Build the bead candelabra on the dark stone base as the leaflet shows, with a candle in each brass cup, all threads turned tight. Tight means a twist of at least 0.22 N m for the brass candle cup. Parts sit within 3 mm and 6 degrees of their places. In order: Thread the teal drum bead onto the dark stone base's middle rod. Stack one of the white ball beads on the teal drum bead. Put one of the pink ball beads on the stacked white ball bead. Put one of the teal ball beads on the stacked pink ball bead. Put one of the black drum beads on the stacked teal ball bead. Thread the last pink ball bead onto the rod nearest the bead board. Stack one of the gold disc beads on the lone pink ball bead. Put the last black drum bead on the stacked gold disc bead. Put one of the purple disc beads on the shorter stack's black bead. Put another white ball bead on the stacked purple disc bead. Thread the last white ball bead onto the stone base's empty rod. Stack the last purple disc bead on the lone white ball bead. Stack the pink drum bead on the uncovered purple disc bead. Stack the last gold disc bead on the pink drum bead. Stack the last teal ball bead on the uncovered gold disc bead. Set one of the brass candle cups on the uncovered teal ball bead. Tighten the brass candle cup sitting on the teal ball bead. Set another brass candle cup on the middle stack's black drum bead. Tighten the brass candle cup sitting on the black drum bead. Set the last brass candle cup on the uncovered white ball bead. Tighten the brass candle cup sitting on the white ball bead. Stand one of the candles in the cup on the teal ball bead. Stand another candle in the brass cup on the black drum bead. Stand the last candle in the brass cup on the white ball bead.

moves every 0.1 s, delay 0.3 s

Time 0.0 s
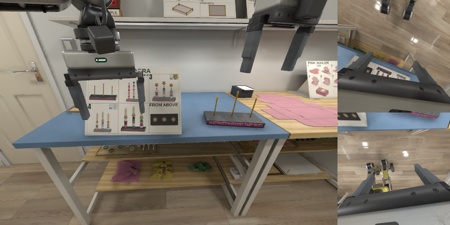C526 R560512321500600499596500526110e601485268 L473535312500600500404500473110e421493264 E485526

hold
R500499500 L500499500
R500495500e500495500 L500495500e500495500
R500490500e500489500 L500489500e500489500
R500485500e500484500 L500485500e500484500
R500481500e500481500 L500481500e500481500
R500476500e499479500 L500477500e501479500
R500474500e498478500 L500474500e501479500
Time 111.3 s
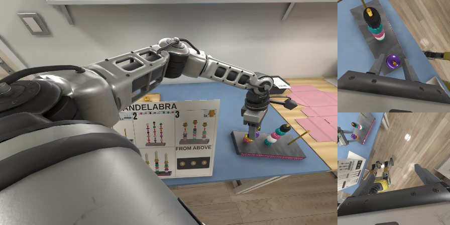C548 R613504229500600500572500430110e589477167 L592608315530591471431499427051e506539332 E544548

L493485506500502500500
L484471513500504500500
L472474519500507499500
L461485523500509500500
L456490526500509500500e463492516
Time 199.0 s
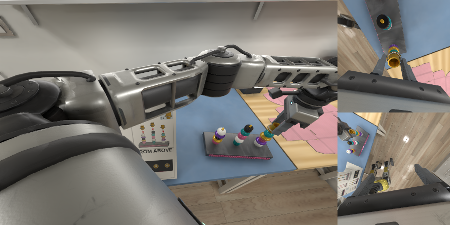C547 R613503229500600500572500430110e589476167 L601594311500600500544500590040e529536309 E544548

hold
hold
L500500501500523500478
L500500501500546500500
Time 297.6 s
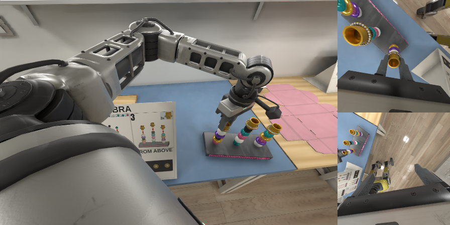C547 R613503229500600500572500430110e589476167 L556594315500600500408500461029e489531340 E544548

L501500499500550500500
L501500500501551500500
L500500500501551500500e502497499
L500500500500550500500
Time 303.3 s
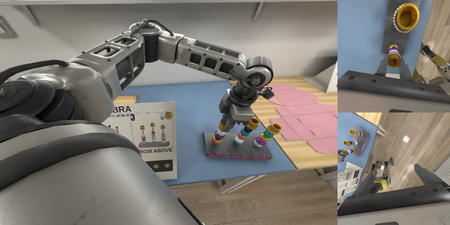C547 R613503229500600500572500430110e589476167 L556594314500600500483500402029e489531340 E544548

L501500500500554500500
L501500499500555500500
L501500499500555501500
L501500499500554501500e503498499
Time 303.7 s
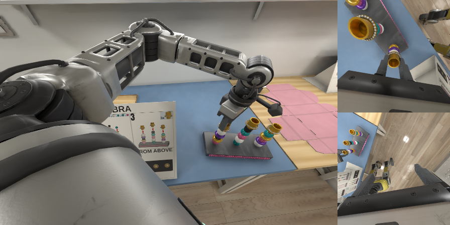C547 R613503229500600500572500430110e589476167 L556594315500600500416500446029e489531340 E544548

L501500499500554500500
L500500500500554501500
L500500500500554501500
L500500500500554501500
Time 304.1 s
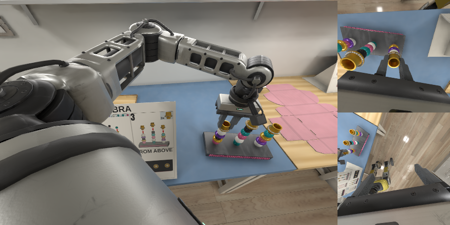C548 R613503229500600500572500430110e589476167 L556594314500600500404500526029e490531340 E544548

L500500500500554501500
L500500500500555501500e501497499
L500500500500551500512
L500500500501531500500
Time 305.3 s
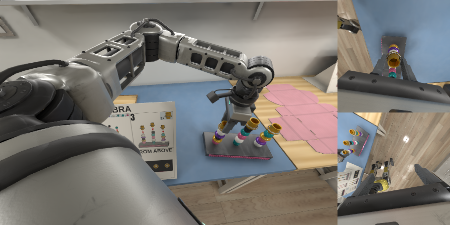C547 R613504229500600500572500430110e589476167 L556594315499600500523500597041e490531340 E544548

L500500500500446499500
L500500500500446500500e501498499
L500501500500446500500
L500500500500446500500
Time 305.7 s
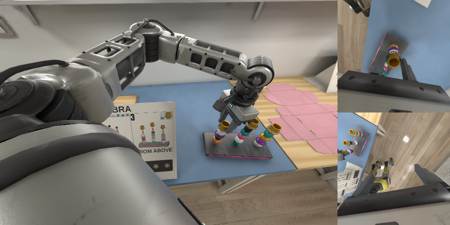C547 R613504229500600500572500430110e589476167 L556594315500600500467500595041e489532340 E544548

L500500500500446500500
L500500500500446500500
L500500500500446500500e500499500
L500500500500446500500
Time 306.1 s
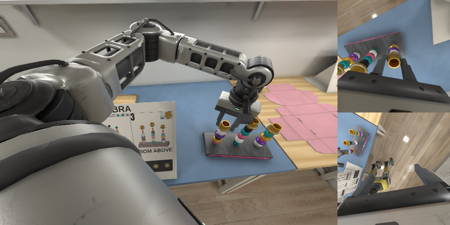C547 R613503229500600500572500430110e589476167 L556594314500600500408500540041e490531340 E544548

L500500500500446500500
L500500500500446500500
L500500500500446499500e501497499
L500500500501446500500
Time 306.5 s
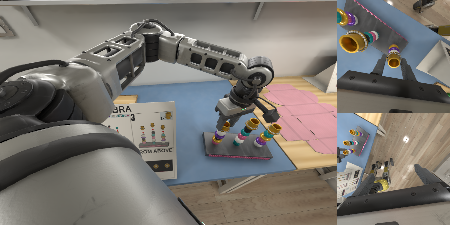C547 R613504229500600500572500430110e589476167 L556595315499600500409499459041e490531340 E544548

L500500500500446500500
L500500500500446500500
L500500500500445500500
L500500500500445500500
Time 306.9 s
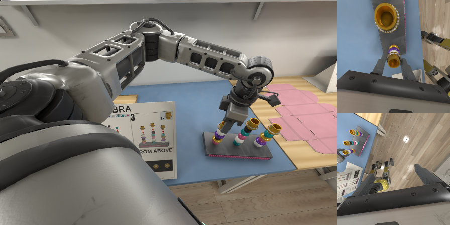C547 R613504229500600500572500430110e589476167 L556594314500600500469500405041e490531340 E544548

L500500500500446500500
L500500500501446500500
L500500500501446500500e501497499
L500500500500446500500
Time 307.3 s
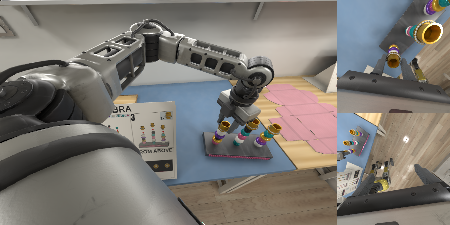C547 R613504229500600500572500430110e589476167 L556594314500600500550500413041e490532340 E544548

L500500500500446500500
L500500500500446500500
L500500500500450500500
L500500500500469500500
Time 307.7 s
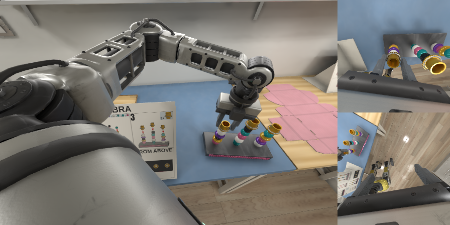C547 R613503229500600500572500430110e589476167 L556594314500600500598500479041e490531340 E544548

L500500500500489500500
hold
hold
L500500500500523500478
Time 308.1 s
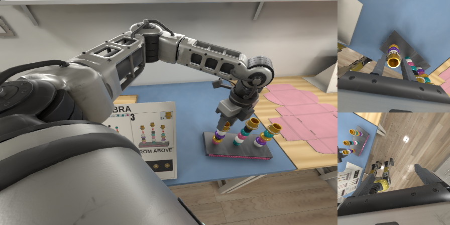C547 R613503229500600500572500430110e589476167 L556594314500600500589501545041e490532340 E544548

L500500500500544500500e499496500
L501500500500551499500
L501500500500551500500
L501500500500551500500
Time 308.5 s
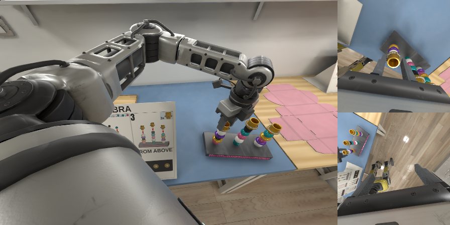C547 R613503229500600500572500430110e589476167 L556594314499600500594501533028e490532340 E544548

L501500500500551500500
L501500500500552500500
L501500500500552500500
L501500500500551500500
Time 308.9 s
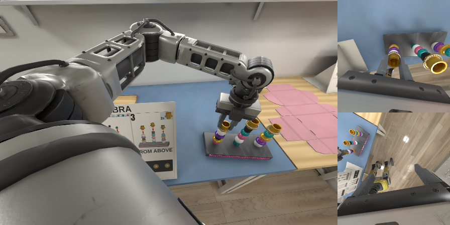C547 R613504229500600500572500430110e589476167 L556595314499600500591501458029e490531340 E544548

L501500500500551500500
L501500500500551500500
L501500500500551500500e501496499
L501500500500552500500
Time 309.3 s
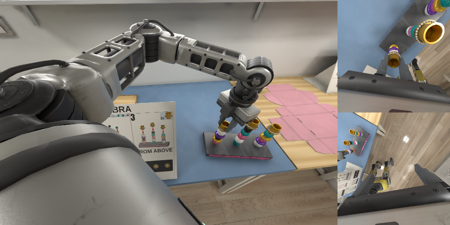C547 R613504229500600500572500430110e589476167 L556595314500600500534500406029e490532340 E544548

L501500500500552501500
L501500500500551501500
L501500500500551500500
L501500499500551500500
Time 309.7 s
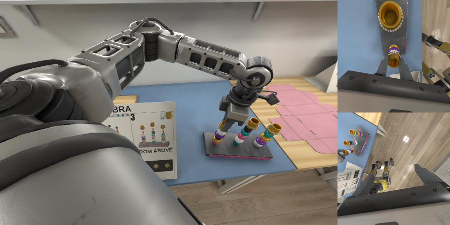C547 R613503229500600500572500430110e589476167 L556594315500600500457500410029e489531340 E544548

L501500499500551501500
L501500499500552501500
L501500499500552501500
L501500499500551501500
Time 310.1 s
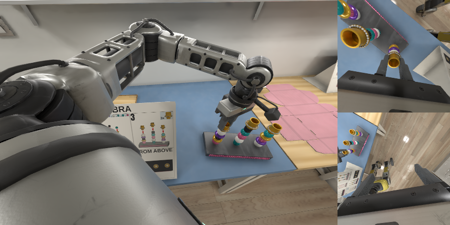C547 R613503229500600500572500430110e589476167 L556595315500600500406500467029e489531340 E544548

L500500499500551501500e502497499
L500500499500552501500
L500500499500549501500
L500500500500531500500
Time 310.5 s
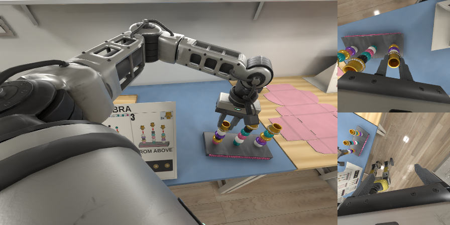C548 R613503229500600500572500430110e589476167 L556595314500600500410500543029e489532340 E544548

hold
hold
hold
L500500500500502500512
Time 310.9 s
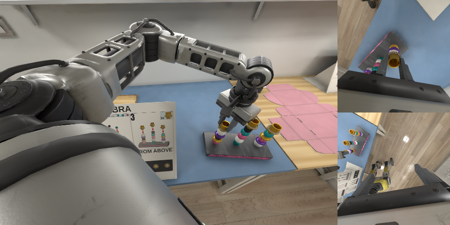C547 R613503229500600500572500430110e589476167 L556595315500600500453500588029e489531340 E544548

hold
hold
hold
hold
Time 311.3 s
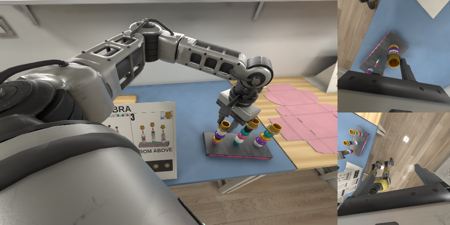C547 R613503229500600500572500430110e589476167 L556595314500600500455500589041e489531340 E544548

L500500500
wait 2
L507486504500496501500
L511473509500491501500
L502476515500487501500
L488487520499485501500
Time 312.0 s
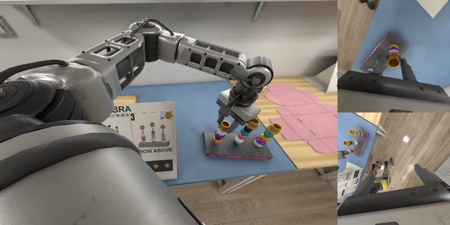C547 R613503229500600500572500430110e589476167 L556595314500600500455500590041e489531340 E544548

L478496524499483500500
L472502524499482501500
L470505524499481501500
L470505524499481501500e466500505
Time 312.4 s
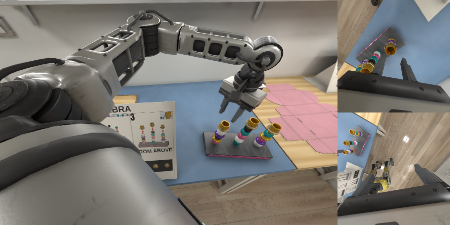C547 R613503229500600500572500430110e589476167 L556585321499600499440500580041e488527341 E544548

L469504524499481501500e467500503
L470504524499481501500e470500501
L470505524499482501500
L470504524499482501500
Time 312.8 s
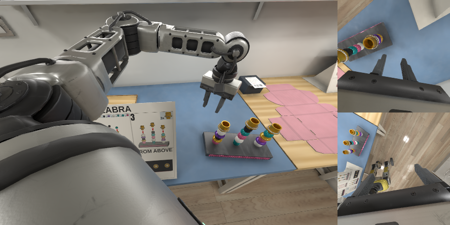C548 R613504229500600500572500430110e589476167 L544587332498600497419500559041e473528343 E544548

L470504524499481501500
L470504524499481501500
L470504524499482500500
L471505524499482500493
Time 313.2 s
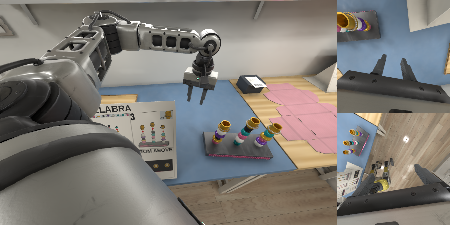C548 R613503229500600500572500430110e589476167 L530588343498600495406500534041e459528344 E544548

L471505525499481500500
L470504525498481500500
L470504524498481500500
L471504524499482500500
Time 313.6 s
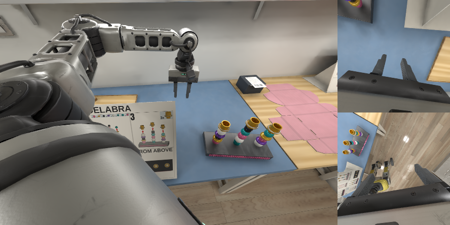C547 R613503229500600500572500430110e589476167 L517590353500600493400500505034e447530341 E544548

L471504524499482500500e484499492
L471504524499481500500e486498494
L471504525499481500500
L470505525499481500500
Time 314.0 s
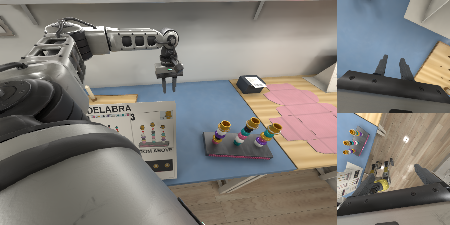C547 R613503229500600500572500430110e589476167 L504592364503599490403500476034e438531338 E544548

L470504524499481499500
L471504524499482499500
L471504525500482500500
L471504525500481500500
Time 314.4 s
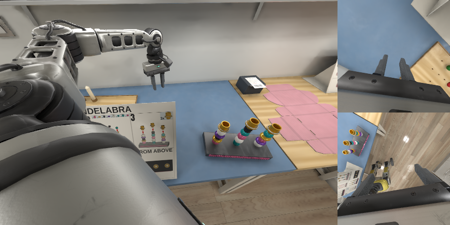C547 R613504229500600500572500430110e589476167 L491595375506599489414500449034e432532336 E544548

L471504525500481499500
L471505524499482499500
L471504524499482499500
L471504525500481499500
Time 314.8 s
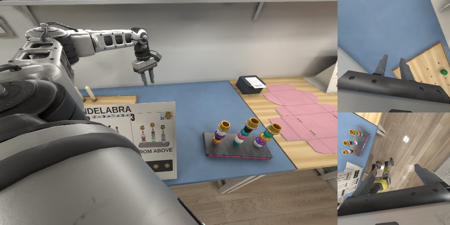C547 R613504229500600500572500430110e589476167 L477596386510599490432500426034e429533334 E544548

L469504524500481499500
L468503522500481499500
L467503519500481499500
L466502516500482499500
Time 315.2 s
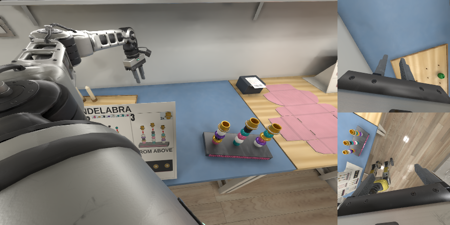C547 R613504229500600500572500430110e589476167 L464598398514599493456500410034e431534335 E544548

L464501512501482499500
L462500509501481499500
L461499504500481499500
L462498500500482499500
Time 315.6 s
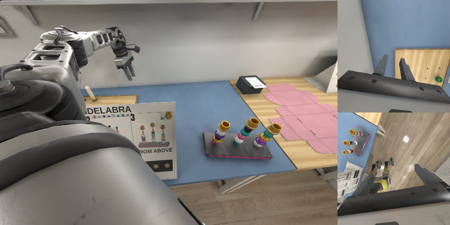C547 R613504229500600500572500430110e589476167 L450600406518598496484499401034e435536337 E544548

L462497496500481499500
L462497492501481499500
L464496488501482499500
L465495485500481499500
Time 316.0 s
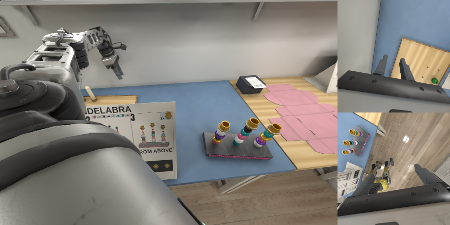C548 R613504229500600500572500430110e589476167 L433599408520598502513500401034e434537336 E544548

L466494484500481499500
L466494484501482499500
L466494483501482499500e475495476
Re499501501 L468495484501483499500e479498478
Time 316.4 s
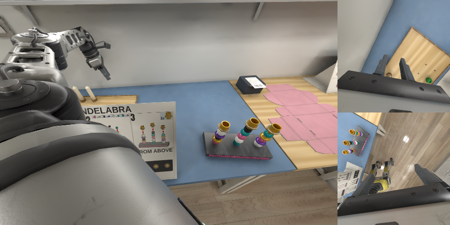C547 R613504229500600500572500430110e589476167 L416597403520598509542500409034e421534329 E544548

L480497490501489499500
hold
hold
hold
